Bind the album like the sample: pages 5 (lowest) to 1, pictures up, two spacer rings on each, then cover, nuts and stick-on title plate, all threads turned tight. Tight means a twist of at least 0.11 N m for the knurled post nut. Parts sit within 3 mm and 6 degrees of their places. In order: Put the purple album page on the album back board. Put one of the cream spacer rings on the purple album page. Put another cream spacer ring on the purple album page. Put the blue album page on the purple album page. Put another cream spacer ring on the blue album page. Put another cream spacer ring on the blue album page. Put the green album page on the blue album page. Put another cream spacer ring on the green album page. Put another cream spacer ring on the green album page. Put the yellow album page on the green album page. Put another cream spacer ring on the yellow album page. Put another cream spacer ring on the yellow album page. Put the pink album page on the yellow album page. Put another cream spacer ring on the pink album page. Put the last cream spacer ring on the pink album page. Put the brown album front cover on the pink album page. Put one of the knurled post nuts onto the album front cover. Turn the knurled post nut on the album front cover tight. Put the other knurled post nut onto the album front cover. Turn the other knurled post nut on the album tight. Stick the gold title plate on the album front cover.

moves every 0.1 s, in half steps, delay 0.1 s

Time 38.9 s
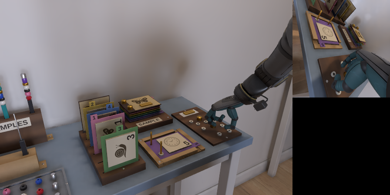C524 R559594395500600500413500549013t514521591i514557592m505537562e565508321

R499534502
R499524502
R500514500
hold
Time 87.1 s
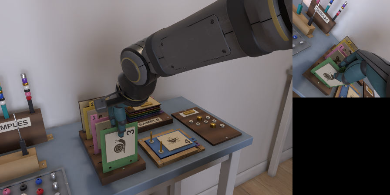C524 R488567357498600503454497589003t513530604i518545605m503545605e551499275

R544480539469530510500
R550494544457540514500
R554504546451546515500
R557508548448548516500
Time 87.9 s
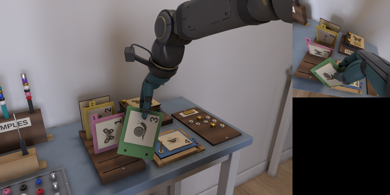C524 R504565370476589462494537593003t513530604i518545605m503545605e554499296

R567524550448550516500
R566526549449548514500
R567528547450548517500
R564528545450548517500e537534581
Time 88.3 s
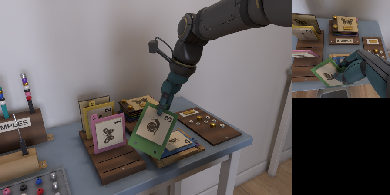C524 R514568377456573448513563576003t513530604i518545605m503545605e558502310

R559530542450548517500
R554530539448548516500
R550530534449548514500
R543528529449548514500
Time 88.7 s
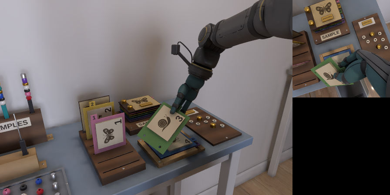C524 R523573384434551445524584549003t513530604i518545605m503545605e564509322

R539526524452546514500
R531524518461538512500
R521522512471528511500
R510514507484516506500
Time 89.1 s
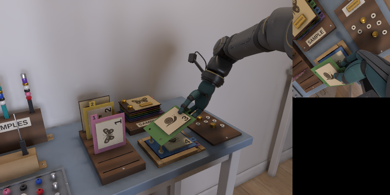C524 R529577389417530453525595517003t513530604i518545605m503545605e568515329

R505508503
R502502501497504501500t500509497i499495498m501496498
hold
hold
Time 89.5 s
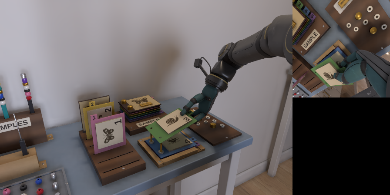C524 R530578389415528455524596513003t513530604i517545605m504545605e569515330

hold
hold
hold
R498500499
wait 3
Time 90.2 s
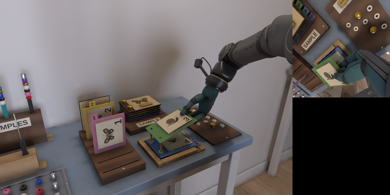C524 R530578389415528455524596513003t513530604i517545605m504545605e569515329

hold
R499502502502494504500
R499506502503492507500
R501510503503490509500
R502512501503492507500
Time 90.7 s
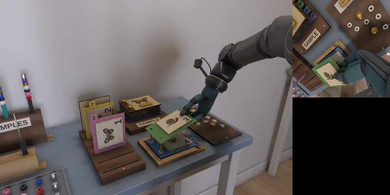C524 R530578389416526453522596514003t513530604i517545605m504545605e569516330

R500514500
R500516500501498503500
R500522500
R500526500
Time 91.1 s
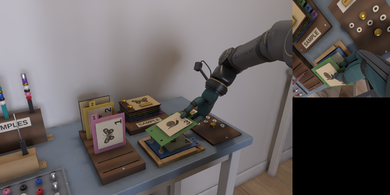C524 R530581389416524451519597516003t513530604i517545605m504545605e570518332

R500534500
R500534500
R500526500
hold
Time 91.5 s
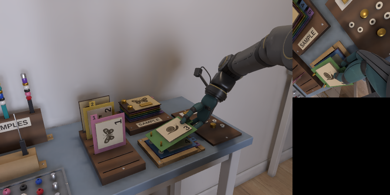C524 R530586389416524451518597516003t513530604i517545605m504545605e570519333

R500504500
hold
hold
Rt500505498i500497499m500498499
Rt500499500i500499500m500499500
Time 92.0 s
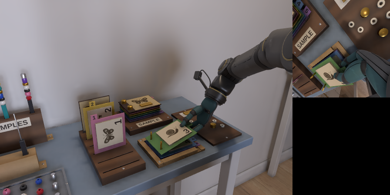C524 R530587389416524451519597516003t513530604i517546605m504545605e570519333

Ri500501500m500501500
Rt500499500i500502500m500502500
Rt500498500i500503500m500503500
Rt500497500i500503500m500503500
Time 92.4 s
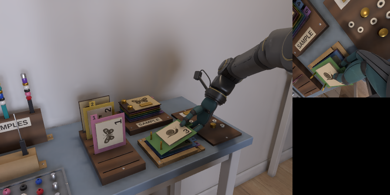C524 R530587389416524451519597516007t513528604i517548605m504547605e570519333

Rt500498500m500503500
Rt500501500
Rt500501500
hold
R505500503503500495500
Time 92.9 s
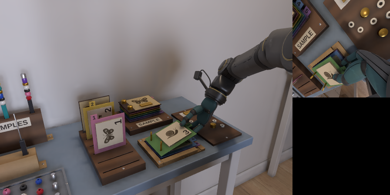C524 R530587389416524451519597516011t513527604i517550605m504550605e570519333

R512498508506500487500
R521498512512500479500
R528498516513500473500
R532498517516500470500
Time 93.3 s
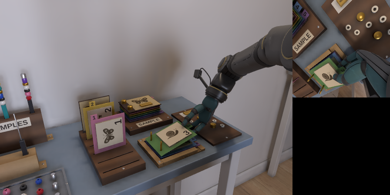C524 R533587390419534453527594521011t513527604i517550605m504550605e569518332

R532498517517498468500
R532496517515500471500
R529494517513500477500
R529492522510496485500
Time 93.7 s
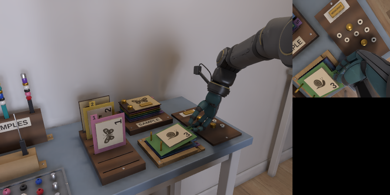C524 R538587393426551456542586528011t513527604i517550605m504550605e566515330

R525490524512488493500i500502500m500502500
R519490525516474498500t500499500
R514488526523460501500m500502500
R509488526531450501500i501501500
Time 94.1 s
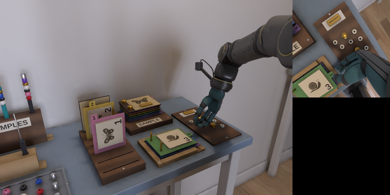C524 R542586397433557453541582541013t513526604i517552605m504552605e567517331

R508488524535444502500
R508490524537442503500
R508488524535442505500
R507488522534442504500
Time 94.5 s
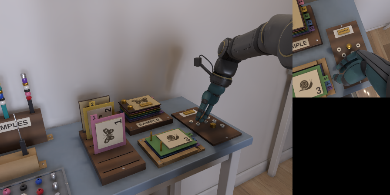C524 R544584402451567445518570569014t513526604i518552605m504552605e568517332

R508490520534444504500
R505490518531450501500e518502498
R506492516525460502500e517504500
R505492513516474501500
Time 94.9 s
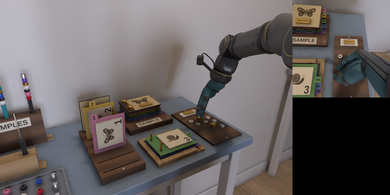C524 R546583404464575445498558581014t513526604i518552605m504552605e570518331

R504496508509486501500
R501498503
hold
hold
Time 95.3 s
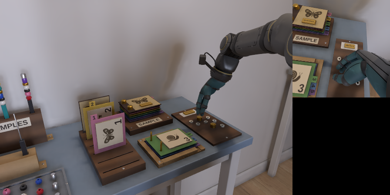C524 R546583405467577446493555583014t513526604i518552605m504552605e571518332

Rt500499501i500502501
Rt499491502i499511502m500494495
Rt499479502i497524502m500484480
Rt500470499i496530499m501485467
Rt501472497i496525496m501491468
Ri499514496m501501479
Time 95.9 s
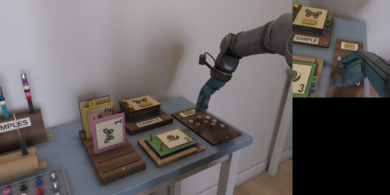C524 R546583405467577446493555583043t512503606i515579607m504536579e571518332

Ri498506498m501501489
hold
Ri499503499
hold
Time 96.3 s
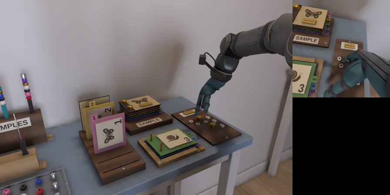C524 R546583405467577446493555583060t513490603i513588604m505537563e571518332

hold
R501500503507488500500t500508500i500495501
R503502507513476502500t500512497i500490498
R505504511523460501500t500515490i500489495
R507508514529450503500t500513487i500488488
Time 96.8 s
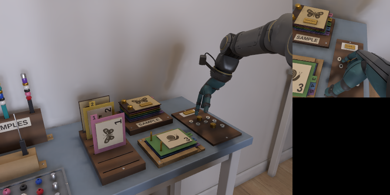C524 R547583406471580447486552585046t513499603i513580604m506537563e572518332

R511510519535444502500t500511490i500489489
R513512523537442503500t500511494i500490492
R515512527537440503500t501510498i501490497
R517514528537440503500t500505499
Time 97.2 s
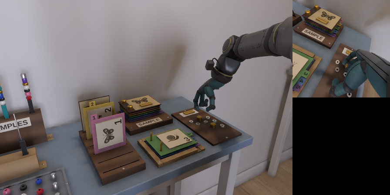C524 R549585409485589456459535584025t513514591i513566592m506537563e575520332

R517514528537438503500t500502500i501495500
R520514531537440503500i501496500
R519514529537440503500i500497500
R521514529537440503500t500502500
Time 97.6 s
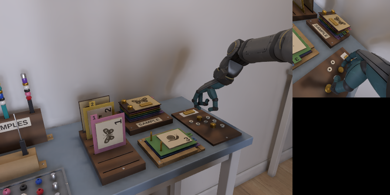C524 R552588415496596472431517570017t514518591i514559592m506537563e580525335

R519512525537440503500t500501500
R518510524534442504500t500502499i500497499m500500498
R514508522529452503500t500501500i500499500m500500499
R514506519522464503500i500499500
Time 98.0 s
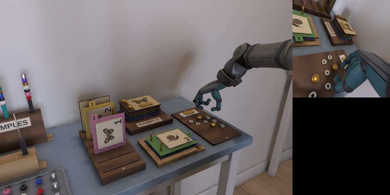C524 R555590419500600492411504545014t514520590i514556591m506537562e584531337

R510504514513480502500t501501500i500501500m500500501
Ri500501500
hold
Rt500501500
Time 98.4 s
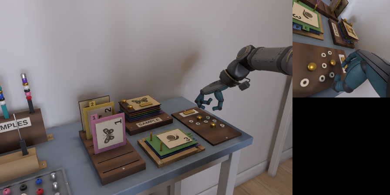C524 R557590422500600500406500534013t514522590i514557591m506537563e584534338

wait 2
R500516500
R498530499
R499542497
R498542499
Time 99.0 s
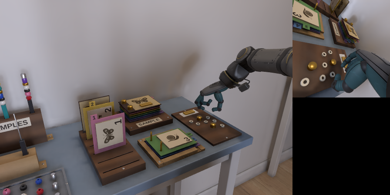C524 R557593422500600500406500534013t514522590i514557591m506537563e585535339

R500534500
R500526500
hold
R500506500
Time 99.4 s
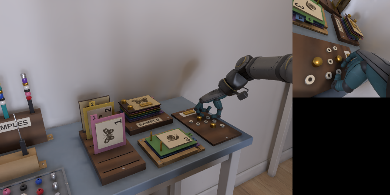C524 R557599422500600500406500534013t514522590i514557591m506537563e586537339

hold
Rt500502500i500498500
Rt500505500i500496500
hold
Ri500496501
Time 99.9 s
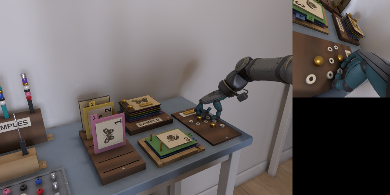C524 R557599422500600500406500534008t514525590i515554591m506537563e586537339

Ri500496501
Rt500501500i500496500
Rt500502500i500495500
Rt500502500i500495500
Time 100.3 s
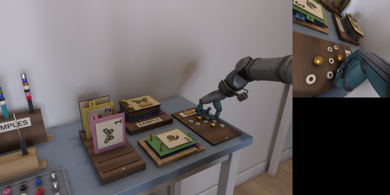C524 R557599422500600500406500534004t514527590i515550591m506537563e586537339

Rt500499500i500499500
Rt500501499i500498499m500500498
Rt501502498i501498498m500500497
Rt501504498i501496498
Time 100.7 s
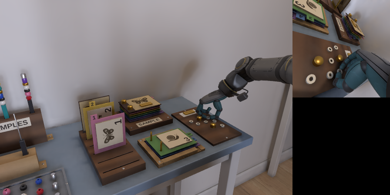C524 R557599422500600500406500534004t514527590i515549591m506537561e586537339

Rm500500497
Ri500497499m500500497
hold
Rm500500497
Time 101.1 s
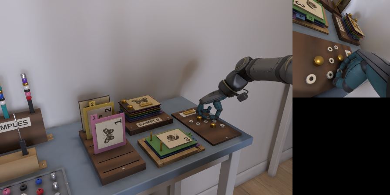C524 R557599422500600500406500534003t515527590i515549591m506537557e586537339

hold
R500496500
R500488500
R494476494
R488464485i501496498m500501499
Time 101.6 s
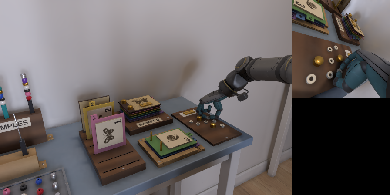C524 R557598422500600500406500534003t515527590i515549591m506537555e586536339

R472454462
R455448434e510426442
R436448406500502500500e505408421
R421450389e495404410
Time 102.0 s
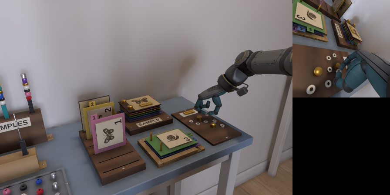C524 R551590413500600500406500535004t515527590i516549591m506538554e587525331

R412458380500502500500
R407464377498502499500
R401472378
R395480381497504501500
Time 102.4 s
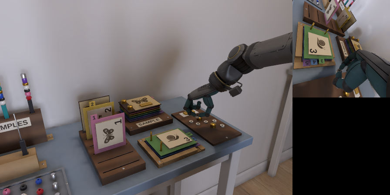C524 R538584395500600501407500536004t515527590i516549591m506538554e582510315

R394494390
R392506403
R404516424
R421520449
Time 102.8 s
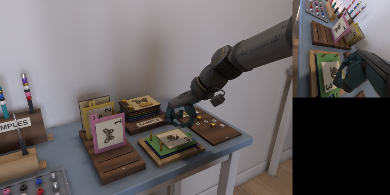C524 R521583377500600500407500537004t515527590i516549591m506538554e572502304

R447518471500500500500
R470510487
R488504497
hold
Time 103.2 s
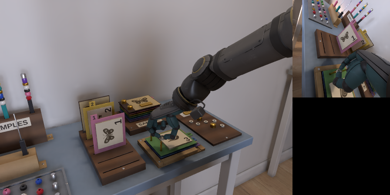C524 R512586372500600500407500538004t515527590i516549591m506538554e570502304

hold
hold
hold
R502504501
R502510501
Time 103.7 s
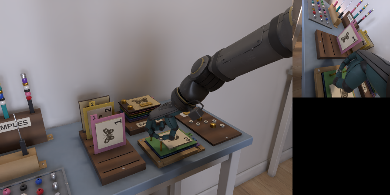C524 R512586372500600500407500538004t515527590i516549591m506538554e570502304

R500516500
R500518500
R500520500
R502522501
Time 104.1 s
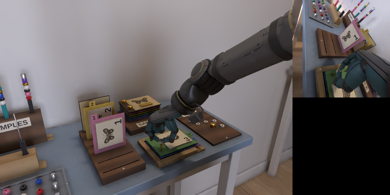C524 R512589372500600500407500538004t515527590i516549591m506538554e571503306

R500528500
R499534502t500503500i500497499
R499528502t500501500i500499500
Rt500499500i500501500
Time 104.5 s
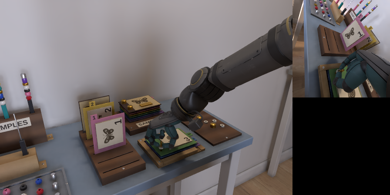C524 R512594372500600500407500537004t515527591i515548591m506538554e573504309

Ri500502500
Rt500497500i500503500
Ri500505500m500499503
Ri499504500m500499505
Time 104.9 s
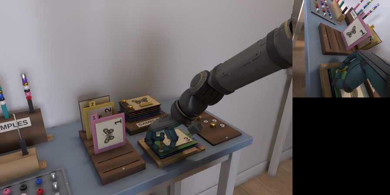C524 R512594372500600500407500538007t515525590i515552591m506538555e573504310

Ri499503500m500499506
Rm500500505
hold
hold
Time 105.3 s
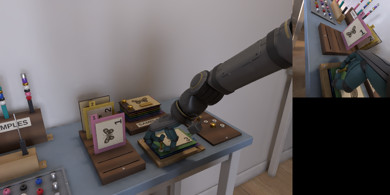C524 R512594372500600500407500538009t515524590i515555591m506537562e573504310

R500478500t499497500i499503500
R502460501
R509450508i500502500
R521458519
R546474543499504502500
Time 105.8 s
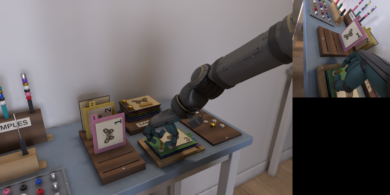C524 R513588372500600500407500538013t514522590i514557592m506537562e571503306

R571490562500506500500
R594502583500510500500
R606510593500510500500
R612512599500510500500
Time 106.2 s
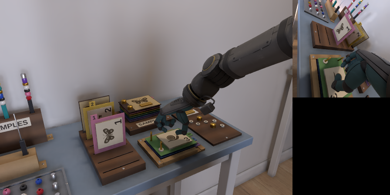C524 R526587385500600500409500541013t514521590i514557592m506537562e577506311

R613514600500510500500
R613514600501508498500
R614516599501508498500
R608514594501508498500
